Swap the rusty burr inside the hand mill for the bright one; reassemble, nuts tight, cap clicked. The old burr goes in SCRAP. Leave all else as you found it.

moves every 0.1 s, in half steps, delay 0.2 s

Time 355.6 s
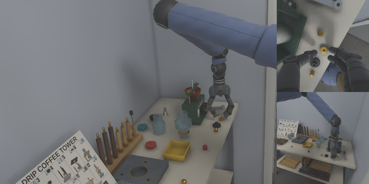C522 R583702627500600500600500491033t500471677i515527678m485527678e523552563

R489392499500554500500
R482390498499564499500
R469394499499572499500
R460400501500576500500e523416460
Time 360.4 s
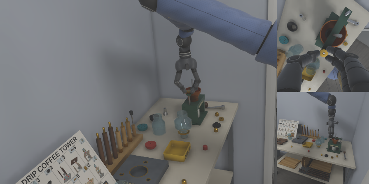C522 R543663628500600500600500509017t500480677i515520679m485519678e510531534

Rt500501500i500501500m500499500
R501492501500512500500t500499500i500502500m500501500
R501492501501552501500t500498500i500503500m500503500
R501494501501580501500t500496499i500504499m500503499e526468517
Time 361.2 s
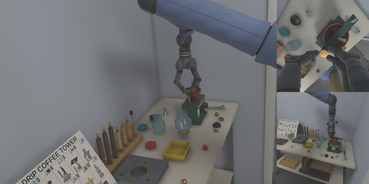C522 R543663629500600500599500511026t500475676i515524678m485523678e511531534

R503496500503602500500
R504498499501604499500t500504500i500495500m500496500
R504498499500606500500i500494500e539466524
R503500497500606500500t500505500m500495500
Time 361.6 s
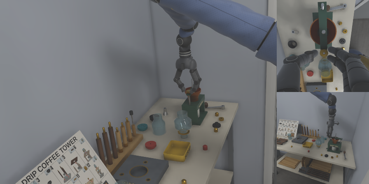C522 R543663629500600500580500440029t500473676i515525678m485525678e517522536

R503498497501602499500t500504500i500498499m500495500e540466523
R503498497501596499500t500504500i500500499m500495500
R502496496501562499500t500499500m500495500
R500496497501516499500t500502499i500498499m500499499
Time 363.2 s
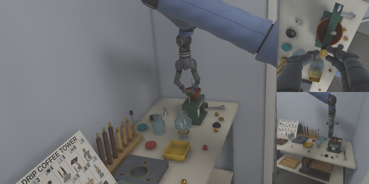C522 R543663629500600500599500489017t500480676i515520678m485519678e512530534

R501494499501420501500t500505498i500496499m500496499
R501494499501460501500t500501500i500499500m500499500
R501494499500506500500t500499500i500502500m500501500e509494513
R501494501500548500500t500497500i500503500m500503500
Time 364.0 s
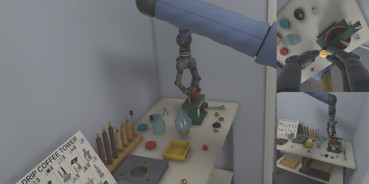C522 R543663629500600500595500530023t500477677i515523678m485522678e509534534

R501496499500600500500m500501500
R501498499500602500500
R504498499501604499500t500504500i500496500m500496500e534466520
R504498499501604499500t500506500i500495500m500494500
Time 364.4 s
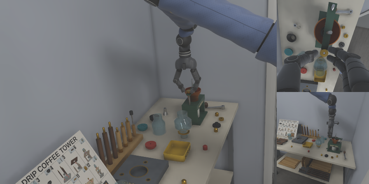C522 R542663629500600500591500458028t500474677i515525678m485524678e515525535

R504498496503604500500i500495500
R503498497503604500500t500506500i500499500m500494500e537468523
R503498497501600499500t500502499i500499499m500498499
R503498497500566500500t500506498i500496499m500497499
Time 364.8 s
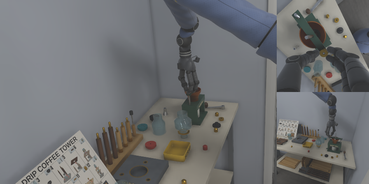C522 R543663629500600500536500407020t500478677i515521678m485520679e522516538

R502498496500520500500t500509496i500493497m500495497
R500496497500474500500t500511496i500492498m500494498
R500496497500438500500m500494498
R500496497500414500500e468542497
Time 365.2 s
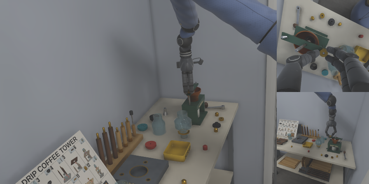C522 R543663629500600500489500401018t500479677i515520678m485518678e528511540

R500496497500400500500
R500494497500396500500
R500496497500394500500e467548500
R502496496499396501500
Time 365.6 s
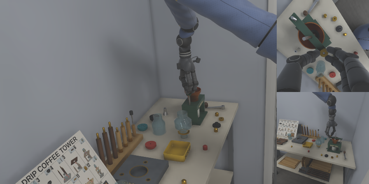C522 R543663629500600500545500411016t500480676i515520678m485518678e521518537

R503496497499398501500
R503496497499400501500
R503494497500400500500e479546503
R501494499500400500500
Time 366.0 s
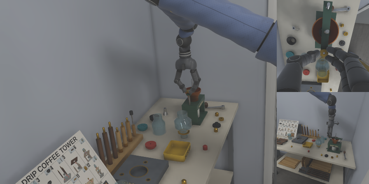C522 R542663629500600500594500467016t500480676i515520678m485518678e513527535

R501494499499398501500
R503494500499410501500
R503496500500448500500
hold
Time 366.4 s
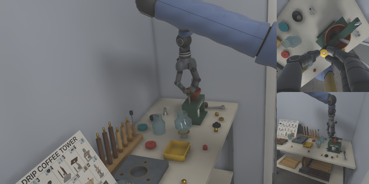C522 R543663628500600500592500540016t500480676i515520678m485518678e508536533

hold
R501494501500504503500t500508497
R501494499501512501500t500504499i500497499m500497499e511490512
R500494500500538500500t500499500i500501500m500501500
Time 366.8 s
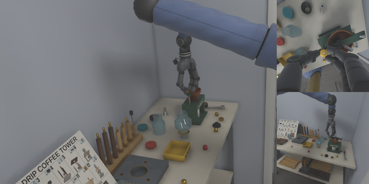C522 R543663628501600500580500560016t500480676i515520678m485518678e506539532

R500492500500568500500t500498500i500502500m500502500
R501492501501590501500t500497500i500503500m500503500
R501494499503598500500t500497500i500504500m500503500e526464514
R501496499501600499500t500496500i500504500m500505500
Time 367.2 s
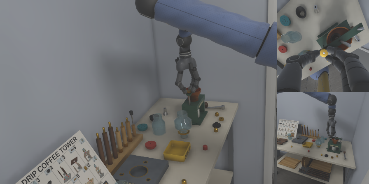C522 R543663628500600499593500537020t500478677i515521678m485520679e508535533

R501496499501600499500i500502500m500503500
R503498500501602499500
R503498500501602499500e536464521
R504498499501604501500t500506500i500494500m500494500
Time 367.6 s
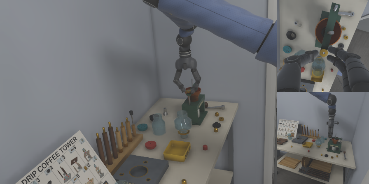C522 R542663629500600500594500465028t500474677i515525678m485525679e514526535

R504498499503606500500
R504498496501604499500i500494500m500494500
R502498496501602499500t500500499i500494500m500494500
R502498496500580500500t500500499i500499499m500494499e534476523
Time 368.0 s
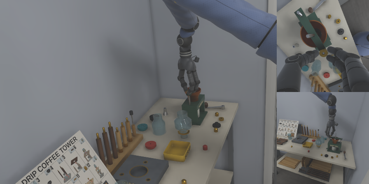C522 R543663629500600500542500409021t500477677i515522679m485521679e521517537

R503496497500540500500m500493499
R501496499500492500500t500503499i500497499m500498499
R501496499500450500500t500507498i500494499m500497499
R501496499500422500500t500510497i500492498m500495498
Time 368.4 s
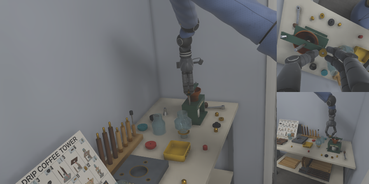C522 R543663629500600500488500401019t500476677i515519678m485516679e528511540

R501496499500406500500i500492498m500494498e466544498
R500496497500398500500t500510497i500491497m500493497
R500496497499394501500i500490497
R501494499499394501500
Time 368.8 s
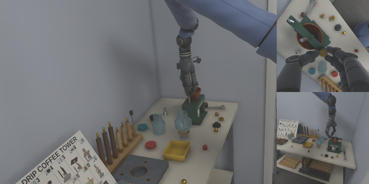C522 R543663629500600500538500407017t500478676i515519678m485516678e521517537

R501494499499398501500e474544502
R500494497500400503500
R500494497500400503500
R500494497500398500500e477546502
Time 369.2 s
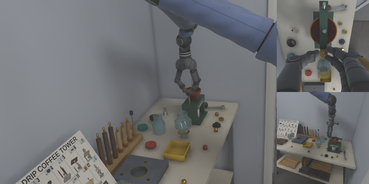C522 R543663629501600500592499460016t500479676i515519679m485516678e514526535

R500494497500398500500
R500494497499402501500t500507497i500491497
R500494497499436501500t500503499i500496499m500497499
R500494500499478501500t500499500i500501500m500501500
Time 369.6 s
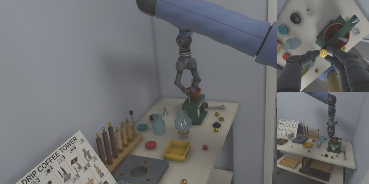C522 R543663628500600500594500533016t500479677i515519679m485517678e508535533

R499492499501526501500t500498500i500502500m500502500
R500492500501562501500t500497500i500503500m500503500e519474512
R500494500500586500500t500496500i500504500m500503500e526464517
R503494500500596500500i500505499m500506499
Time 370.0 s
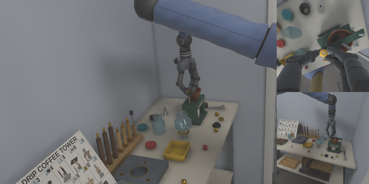C522 R543663628500600500586500552020t500478677i515521679m485519679e507538532

R501496499501600501500
R501496499503600500500i500502499m500503499
R501496499501602499500e530466518
R501498499500602500500i500499500
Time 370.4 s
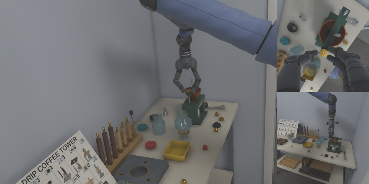C522 R543663629500600500599500487029t500474677i515525678m485525678e512529534

R504498499500604500500t500505500i500495500m500495500
R504500499501606499500e536468521
R503498497501604499500t500505500i500495500m500495500
R503498497501602499500t500501500i500495500m500495500
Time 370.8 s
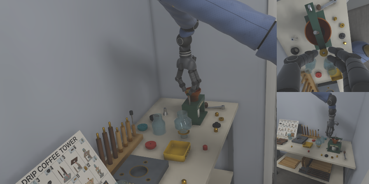C522 R543663629500600500563500422028t500475677i515525678m485525678e519520537

R504498496501588499500i500495500m500495500
R503496497501548499500i500499500m500495500
R500496497500502500500t500502499m500499500
R500496497500458500500t500506498i500498499m500498499e488520505
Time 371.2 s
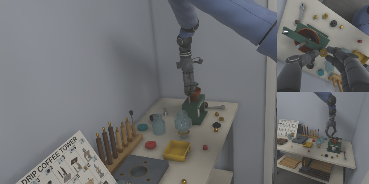C522 R543663629500600500495500400019t500477677i515519678m485518678e526512539

R500496497500428500500t500510497i500494498m500496498
R500496497500408500500t500512496i500491497m500494497
R500496497499398501500
R500496497499396501500i500491497m500494498e467548500
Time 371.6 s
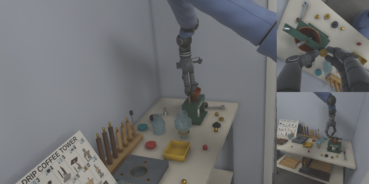C522 R543663629500600500517500401018t500478677i515519678m485517678e524514538

R503494497499396501500
R502494496499396501500t500509497
R502494496499398501500e474546502
R502494496499400501500
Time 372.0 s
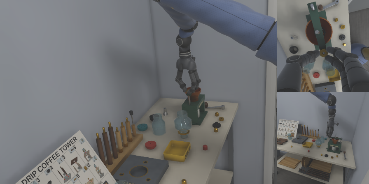C522 R543663629500600500580500440016t500479676i515519678m485517678e516524535

R502494496500400503500
R500494497501400501500e480544502
R500494497500400500500
R501494499500426500500t500504499i500495499m500497499
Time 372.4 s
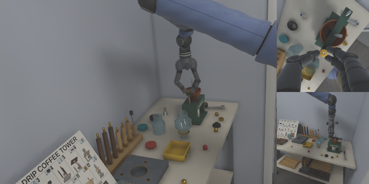C522 R543663628500600500599500511016t500480677i515519678m485517678e509533533

Rt500499500i500499500m500499500
R500494500499516501500t500498500i500502500m500501500
R500492500499556501500t500497500i500503500m500503500
R500494500500582500500t500496499i500504499m500503499e523468517
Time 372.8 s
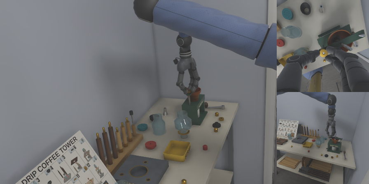C522 R543663628500600500581500558018t500479677i515520679m485518678e506539532

R501494499503596500500t500496500i500504500m500505499
R501496499503600500500m500505499
R501496499500600500500i500501500e530464518
R503496500500600500500m500501500
